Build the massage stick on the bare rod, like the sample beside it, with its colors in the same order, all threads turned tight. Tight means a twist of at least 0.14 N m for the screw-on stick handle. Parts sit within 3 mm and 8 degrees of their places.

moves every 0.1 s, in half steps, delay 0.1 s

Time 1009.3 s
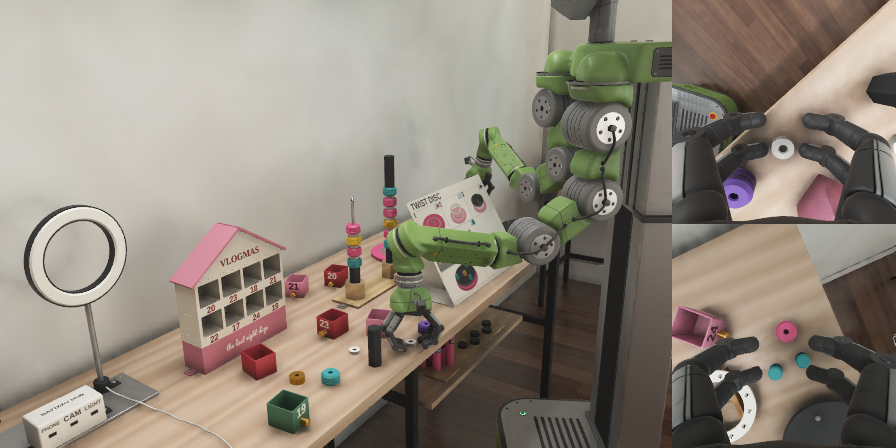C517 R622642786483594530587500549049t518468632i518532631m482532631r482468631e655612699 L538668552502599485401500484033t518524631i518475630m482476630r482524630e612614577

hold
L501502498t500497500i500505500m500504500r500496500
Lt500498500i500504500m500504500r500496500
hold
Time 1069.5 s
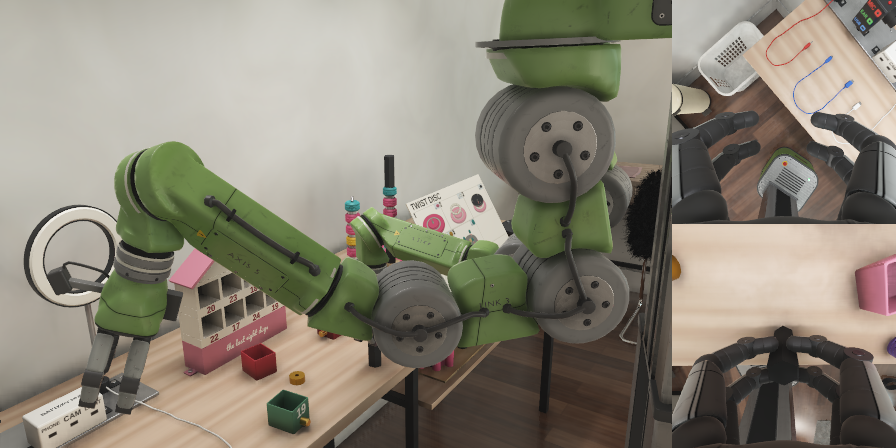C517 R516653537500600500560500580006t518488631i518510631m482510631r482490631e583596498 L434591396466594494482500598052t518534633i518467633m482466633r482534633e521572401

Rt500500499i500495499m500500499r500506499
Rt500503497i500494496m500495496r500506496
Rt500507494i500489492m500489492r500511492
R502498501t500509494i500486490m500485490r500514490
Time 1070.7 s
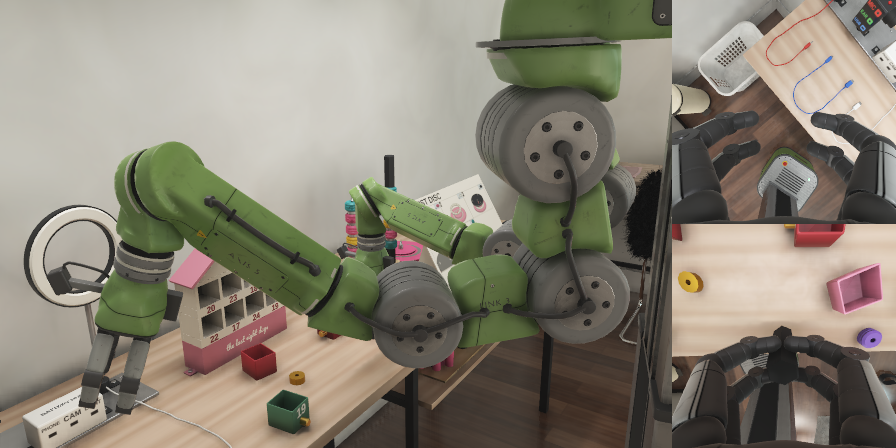C517 R515636543500600500562500578002t519490631i518508631m482508631r482492631e579590500 L434591396466594494482500598052t518534633i518467633m482466633r482534633e521572401

R493424593500516500500
R492428600501516498500
R492430600501518498500
R493428598502518501500
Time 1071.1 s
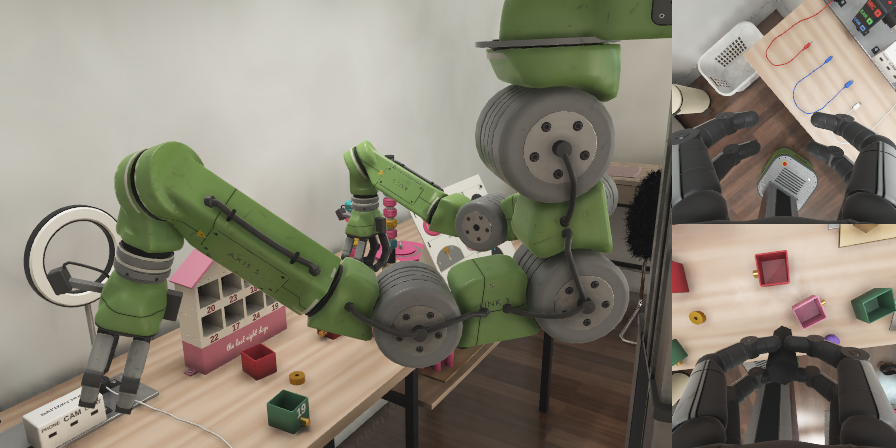C517 R514621563500600500571500570002t519490631i518508631m482508631r482492631e570581512 L434591396466594494482500598052t518534633i518467633m482466633r482534633e521572401

R494424596502518501500
R496422592502518501500
R495416590502518501500
R496414586502520501500
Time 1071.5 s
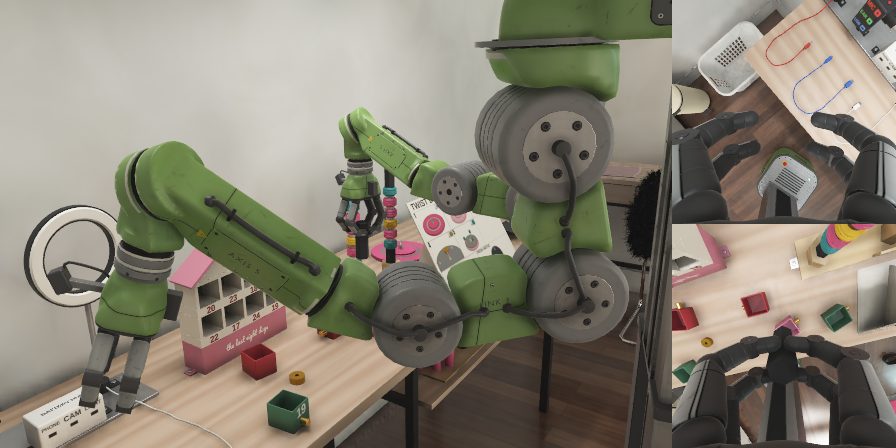C517 R512605584500600500580500560002t519490631i518508631m482508631r482492631e561568527 L434591396466594494482500598052t518534633i518467633m482466633r482534633e521572400

R500410581502520501500
R502408578502520501500
R503410576502518501500
R502418573502518501500
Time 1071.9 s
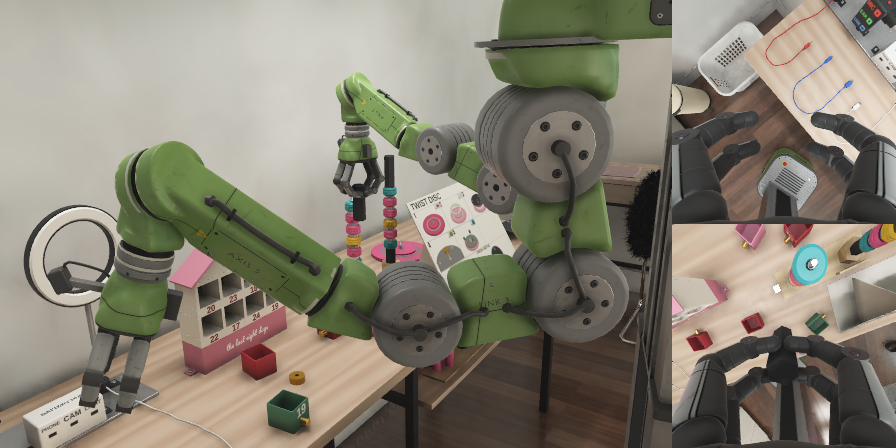C517 R512586602500600499588500547002t519490631i518508631m482508631r482492631e555550541 L434591396466594494482500598052t518534633i518467633m482466633r482534633e522572400

R500438568502516501500
R496464557502512501500
R493490539
R493504521502502501500
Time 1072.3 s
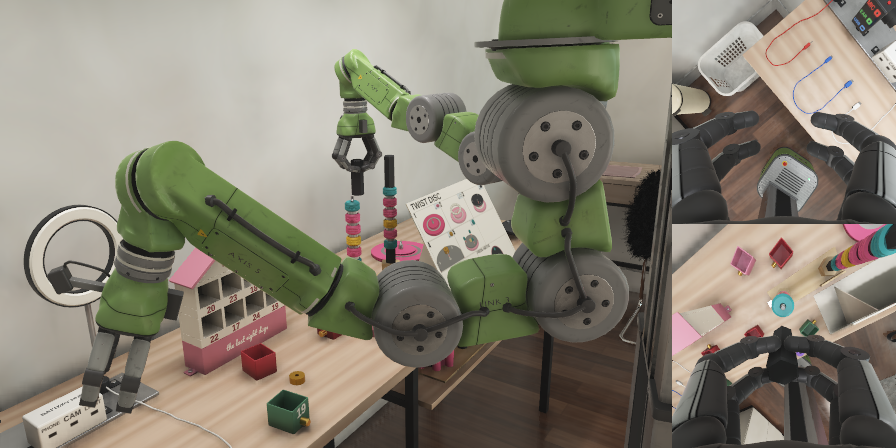C517 R511576616501600499593500538002t519490631i518508631m482508631r482492631e552536554 L434591396466594494482500598052t518534633i518467633m482466633r482534633e522572400

R495506506
hold
Re502480490
Re504476491
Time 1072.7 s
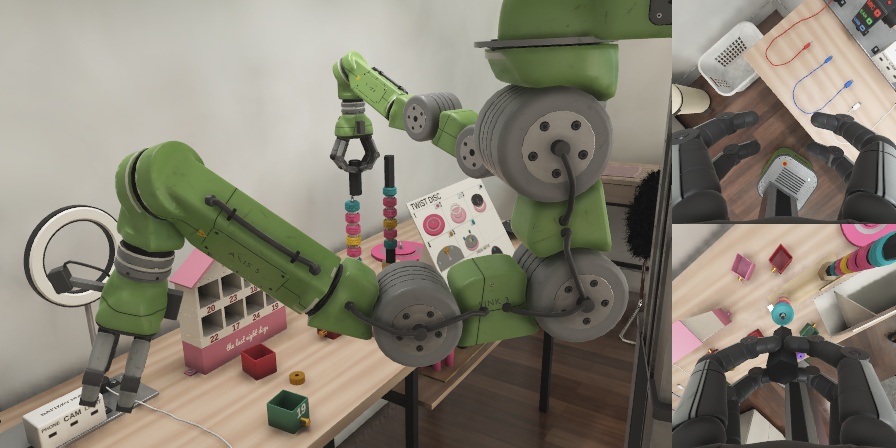C517 R510577618501600499593500538002t519490631i518508631m482508631r482492631e551536556 L434591396466594494482500598052t518534633i518467633m482466633r482534633e522572400

Re502486496
hold
hold
hold
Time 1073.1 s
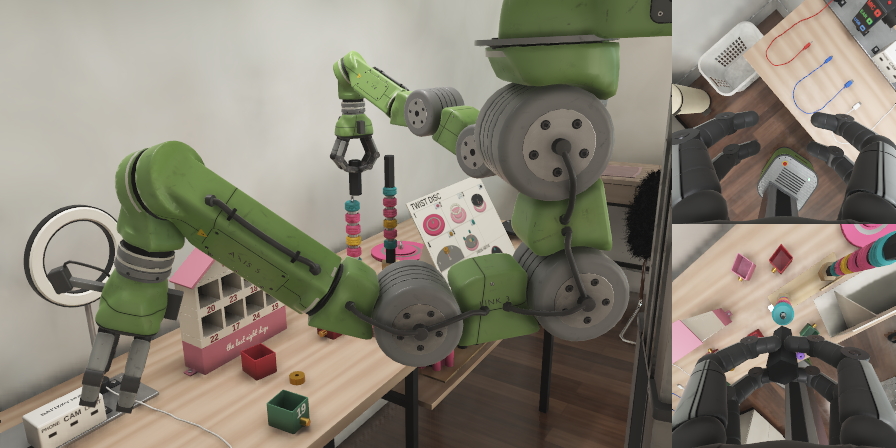C517 R510577618500600499593500538002t519490631i518508631m482508631r482492631e551533555 L434591396466594494482500598052t518534633i518467633m482466633r482534633e522572400

hold
R502496496
R502496495
R502496495
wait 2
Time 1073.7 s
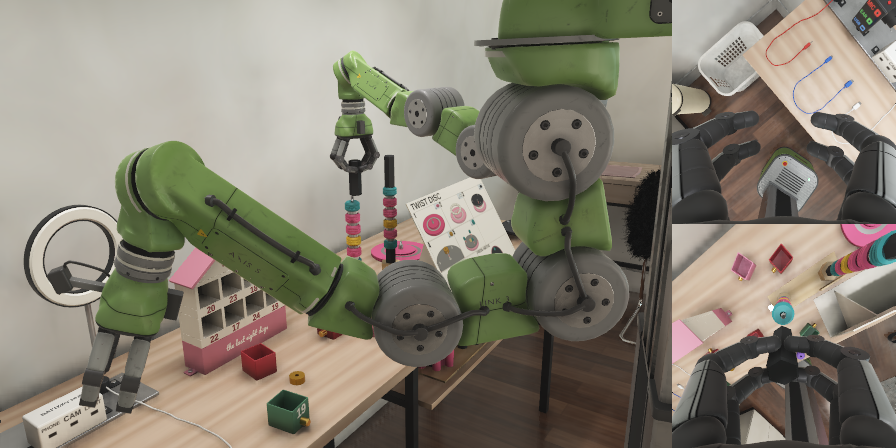C517 R510577617500600499593500538002t519490631i518508631m482508631r482492631e551534555 L434591396466594494482500598052t518534633i518467633m482466633r482534633e522572400

R498498510
R492500523
R490502526i501485490m501485490
R494504524
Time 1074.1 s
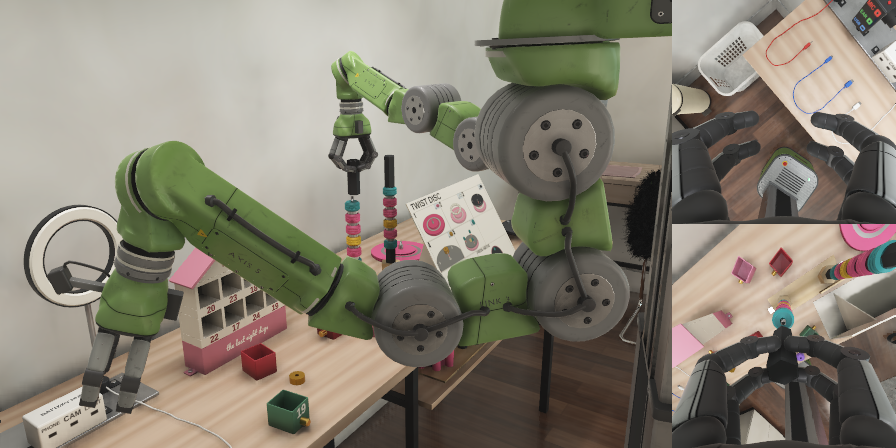C517 R509577621501600499593500538002t519490631i518508631m482508631r482492631e550532557 L434591396466594494482500598052t518534633i518467633m482466633r482534633e522572400

R498504514
R500502504
R501500498
hold
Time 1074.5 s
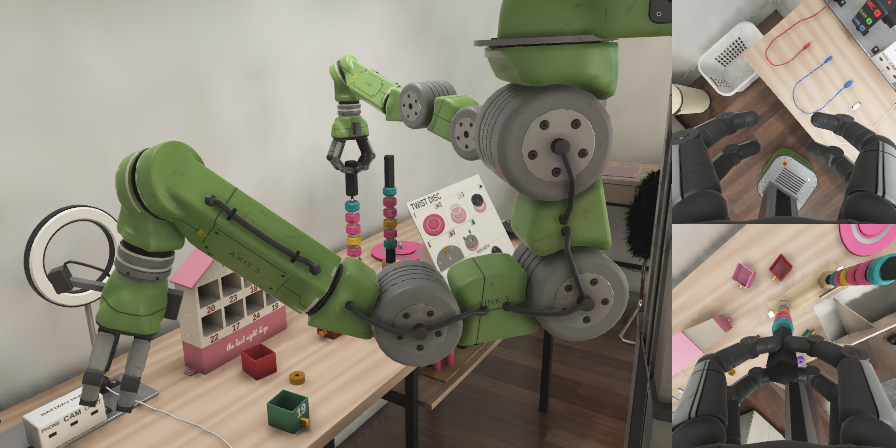C517 R508579624501600499593500538002t519490631i518508631m482508631r482492631e549530560 L434591396466594494482500598052t518534633i518467633m482466633r482534633e522572400

R502496496
hold
hold
R502500496
R502502496
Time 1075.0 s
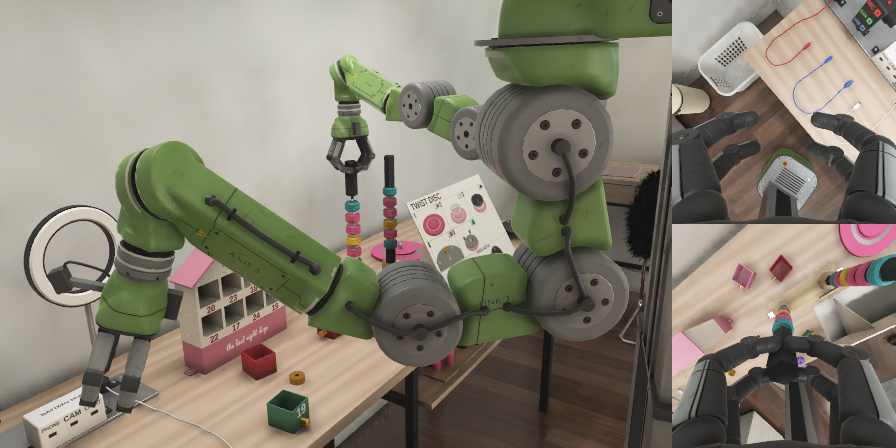C517 R508579624500600499593500538002t519490631i518508631m482508631r482492631e549530560 L434591396466594494482500598052t518534633i518467633m482466633r482534633e522572400

R502504496
R502504496
R502506496
R502510495
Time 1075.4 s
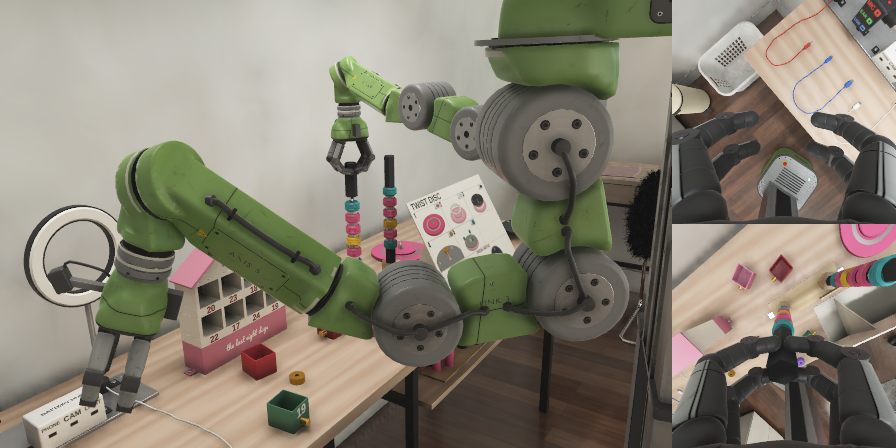C517 R507580624500600500593500538002t519490631i518508631m482508631r482492631e548531560 L434591396466594494482500598052t518534633i518467633m482466633r482534633e522572400

R502498496
hold
hold
hold
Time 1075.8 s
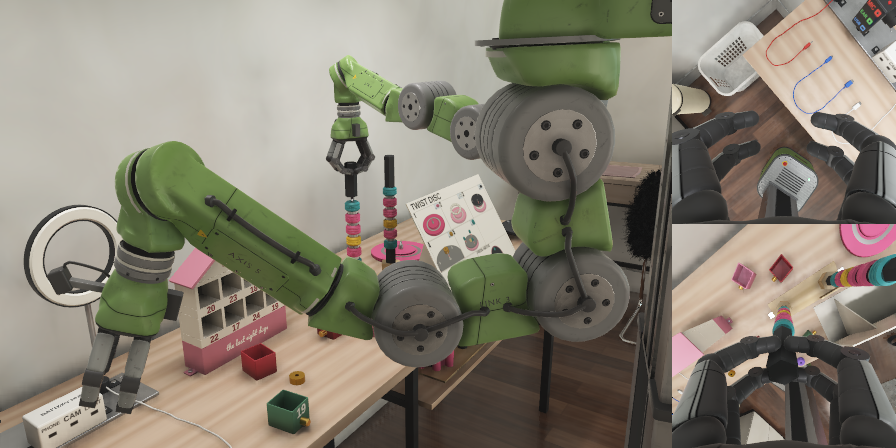C517 R507580624500600499593500538002t519490631i518508631m482508631r482492631e548531561 L434591396466594494482500598052t518534633i518467633m482466633r482534633e522572400

R504498495
hold
Rt499508494i501485490m501485490r501515491
hold
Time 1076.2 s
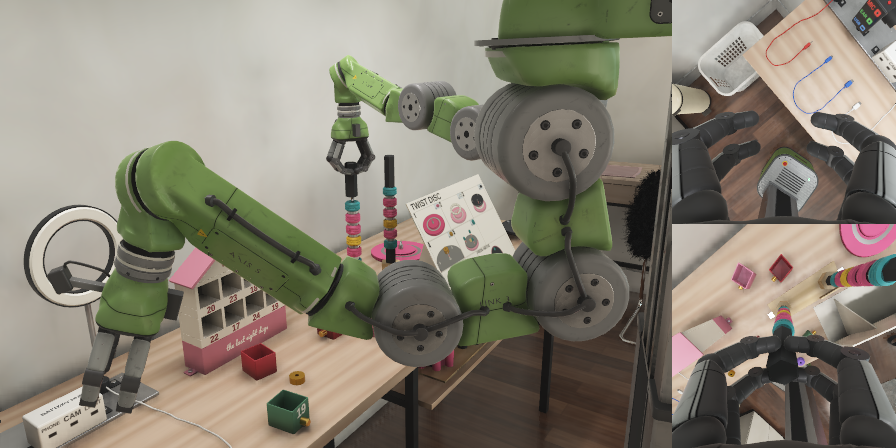C517 R508580624500600499593500538002t519490631i518508631m482508631r482492631e548531560 L434591396466594494482500598052t518534633i518467633m482466633r482534633e522572400

Ri501485490m501485490r501515491
R503496497i501485490m501485490r501515491
R503494497i501485490m501485490r501515491
R503498497i501485490m501485490r501515491
R503504497i501485490m501485490r501515491
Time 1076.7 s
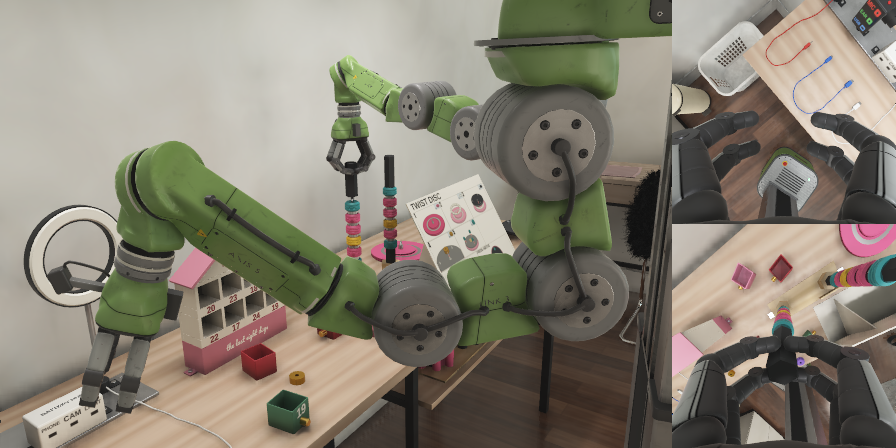C517 R508579624500600499593500538002t519490631i518508631m482508631r482492631e549531560 L434591396466594494482500598052t518534633i518467633m482466633r482534633e522572400

R503508497i501485490m501484489r501515490
R502512495i501485490m501484490r501515491
R502498496i501485490m501484490r501515491
Ri501485490m501485490r501515491
